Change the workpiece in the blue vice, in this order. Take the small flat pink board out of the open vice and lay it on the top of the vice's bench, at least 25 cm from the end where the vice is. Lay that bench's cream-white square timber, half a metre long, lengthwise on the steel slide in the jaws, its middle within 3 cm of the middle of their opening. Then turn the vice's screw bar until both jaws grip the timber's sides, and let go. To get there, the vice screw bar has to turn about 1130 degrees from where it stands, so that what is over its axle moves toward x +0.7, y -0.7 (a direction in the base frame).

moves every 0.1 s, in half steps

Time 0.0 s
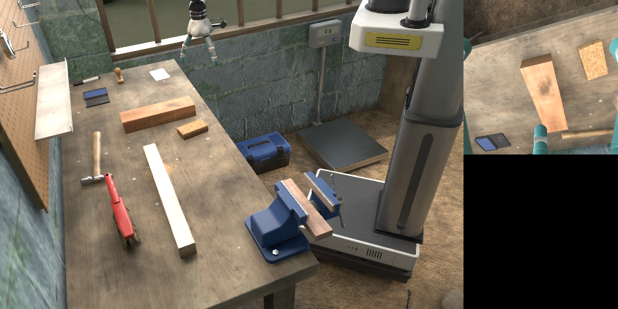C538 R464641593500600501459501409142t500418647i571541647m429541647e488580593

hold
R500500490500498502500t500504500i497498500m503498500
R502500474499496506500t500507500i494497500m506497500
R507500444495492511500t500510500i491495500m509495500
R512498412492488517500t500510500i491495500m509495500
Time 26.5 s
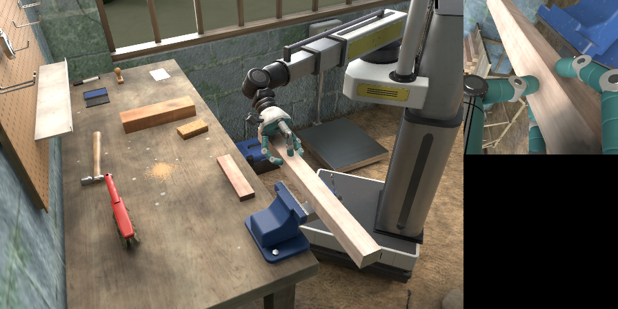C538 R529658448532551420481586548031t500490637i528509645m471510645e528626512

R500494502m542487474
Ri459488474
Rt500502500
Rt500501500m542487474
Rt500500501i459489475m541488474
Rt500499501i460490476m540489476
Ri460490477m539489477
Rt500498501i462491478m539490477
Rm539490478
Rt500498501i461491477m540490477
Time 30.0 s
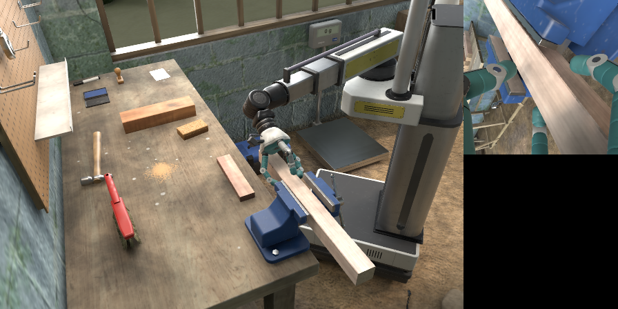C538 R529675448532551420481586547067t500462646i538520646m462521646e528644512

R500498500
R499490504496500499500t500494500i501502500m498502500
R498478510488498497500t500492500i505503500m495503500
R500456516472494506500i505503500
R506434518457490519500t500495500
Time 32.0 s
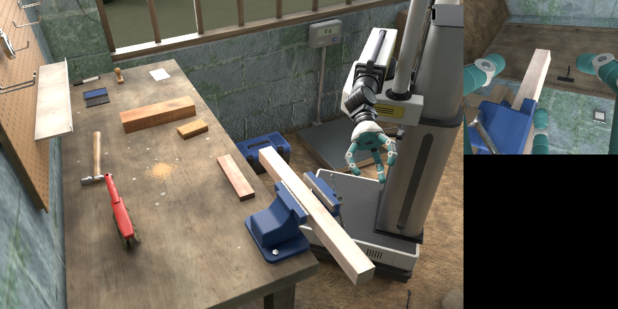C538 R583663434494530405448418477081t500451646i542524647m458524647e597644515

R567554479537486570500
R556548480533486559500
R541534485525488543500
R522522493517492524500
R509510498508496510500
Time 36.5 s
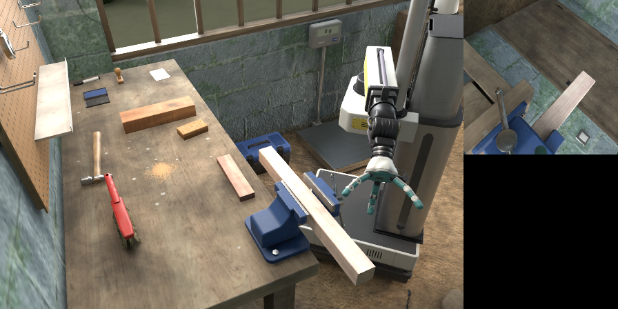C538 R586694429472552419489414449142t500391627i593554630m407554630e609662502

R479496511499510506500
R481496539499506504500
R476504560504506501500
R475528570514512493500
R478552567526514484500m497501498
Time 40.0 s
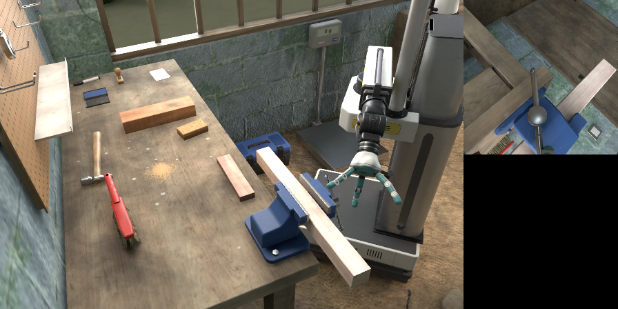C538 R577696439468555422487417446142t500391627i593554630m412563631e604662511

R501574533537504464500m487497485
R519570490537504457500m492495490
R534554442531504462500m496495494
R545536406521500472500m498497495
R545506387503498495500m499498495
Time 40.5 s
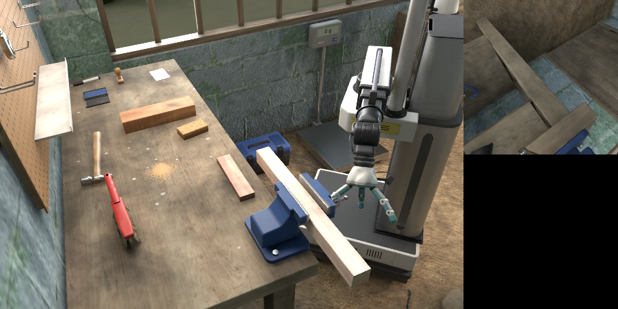C538 R581712437486581443464442427142t500391627i593554630m393558617e598662495

R540478388484494515500m501501495
R525446418468488532500m503505495
R507424454458482539500m505510494
R484422500463490545500m503515490
R463434536472502541500m499517485
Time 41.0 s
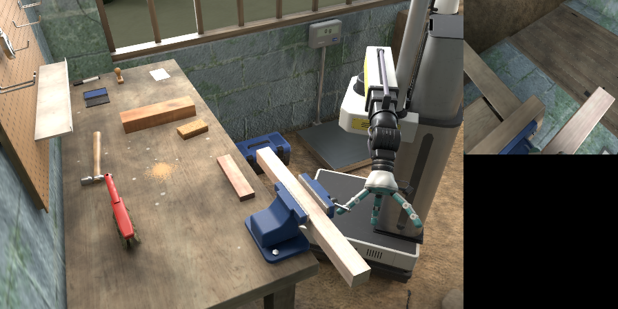C538 R584698421474559424480419445142t500391627i593554630m402550630e607662492

R454460574486504525500m495513483
R455488594498502510500m493509483
R464514592509502498500m492506484
R476532575515502489500m491503485
R489536549518502486500m493500488
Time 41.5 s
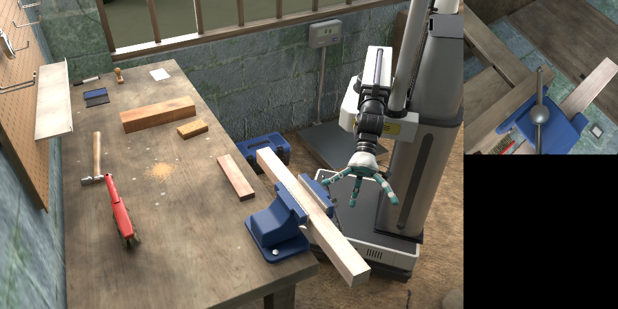C538 R575697440469557424486418445142t500391627i593554630m404566623e602662510

R497532530516502485500m493497490
R500526516511502486500m493495491
R500518510506504485500m493491493
R501512506m493488496
R501508504499506485500m492486496
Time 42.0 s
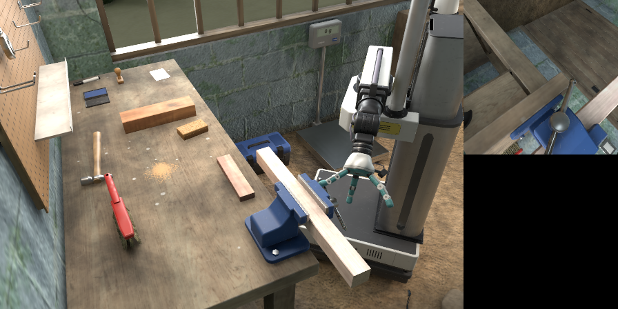C538 R575702444471565429485424437142t500391627i593554630m402572616e601662510

R499508504m492485496
Rm491485496
R499506504496506483500m491484496
R501498496491506486500m491483496
R505486487486506491500m491483495
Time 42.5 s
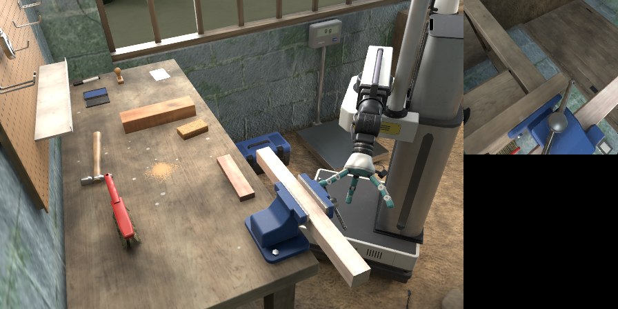C538 R575701443470564429487424437142t500391627i593554630m399567617e602662509

R519468470476506496500m492485495
R537452457470506503500m493488494
R552448455470498505500m498494496
R561456461474488504500m509502507
R565466466480476499500m513505509
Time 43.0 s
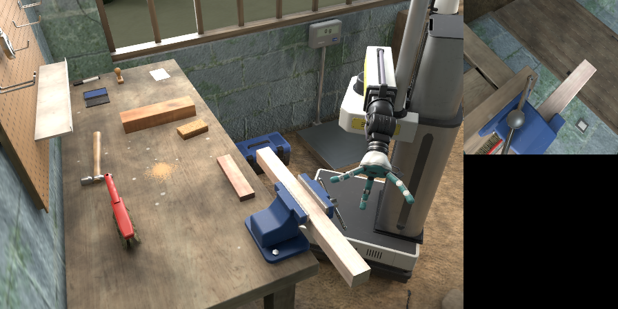C538 R585691433469546417493412453142t500391627i593554630m392549620e610662508

R570476465484466496500m512505508
R569480461489462495500m506504502
R567484460491462496500
R550488469495470497500m498502497
R534492479496480499500m497502496
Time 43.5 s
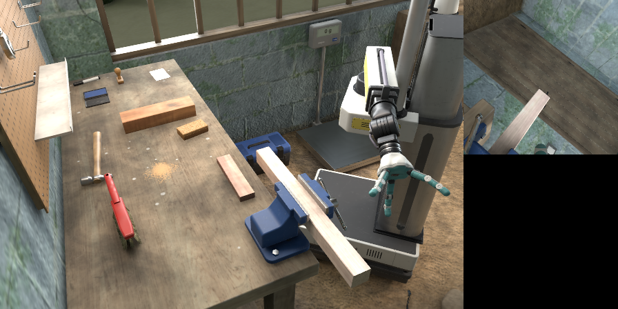C538 R601686425495539408502408461142t500391627i593554630m408553632e610662504

R517496490498488500500
hold
hold
hold
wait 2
R498500501
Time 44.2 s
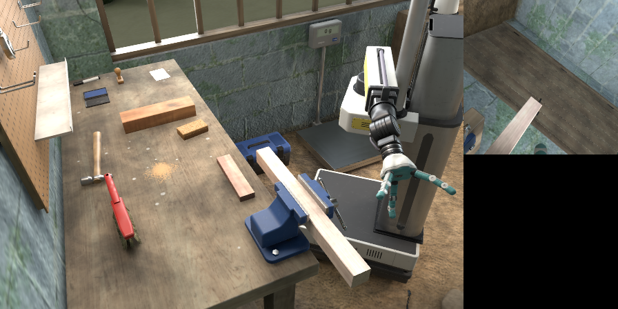C538 R605686423501538408504408462142t500391627i593554630m408553633e610662503

hold
hold
hold
hold
hold
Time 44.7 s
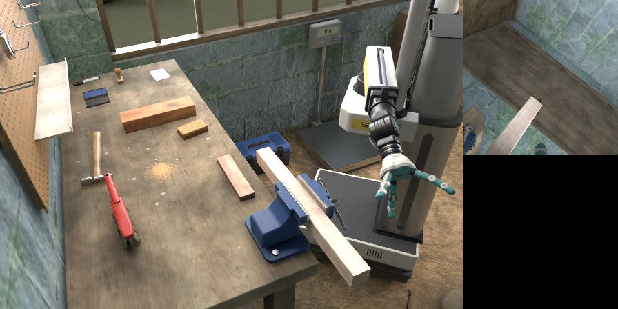C538 R604686423501538408504408462142t500391627i593554630m408553633e609662503

hold
hold
hold
hold
hold
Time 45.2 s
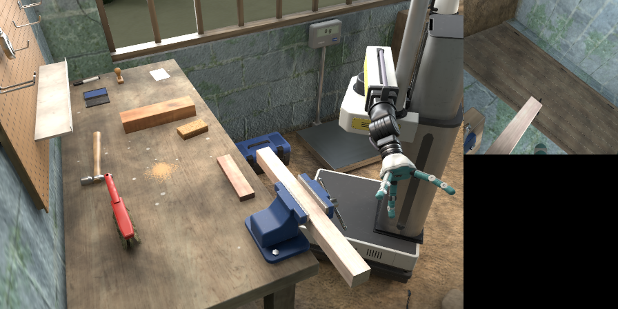C538 R604686423501538408504408462142t500391627i593554630m408553633e609662503

done
